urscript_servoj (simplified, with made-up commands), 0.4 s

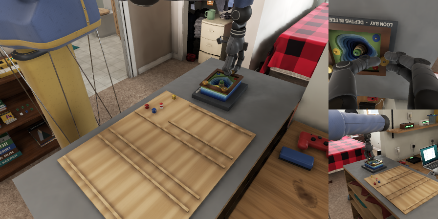R joints 85 -2 -96 61 -82 -2 75, 849 192 938, 0 1 -100, 20 98 1, 10, tips 0 -18 158, 15 12 159, -15 18 159. Torso joints 809. Camera 953 -728 1438, -35 69 -63, 91 42 -4
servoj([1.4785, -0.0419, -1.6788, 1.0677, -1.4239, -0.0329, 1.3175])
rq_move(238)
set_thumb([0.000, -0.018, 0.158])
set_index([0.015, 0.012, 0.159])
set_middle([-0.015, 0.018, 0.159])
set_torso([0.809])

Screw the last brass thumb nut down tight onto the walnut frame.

servoj([1.4541, -0.0472, -1.6272, 1.0464, -1.4629, -0.0801, 2.0781])
rq_move(255)
set_thumb([0.000, -0.011, 0.154])
set_index([0.015, 0.007, 0.156])
set_middle([-0.015, 0.015, 0.158])
set_torso([0.807])
